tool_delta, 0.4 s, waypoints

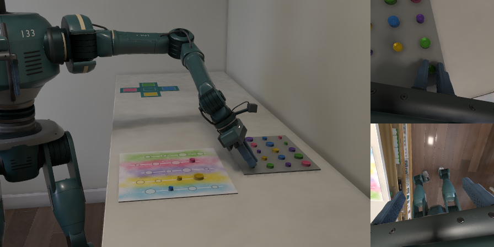R -446 229 880, 0 100 0, -90 0 -44, 110. L 193 482 1061, 56 82 -14, -26 1 -97, 16. Base. Camera 510, 0 33 95, 100 0 0

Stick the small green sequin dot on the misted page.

R500500500 L491497467491500512494 B500500500
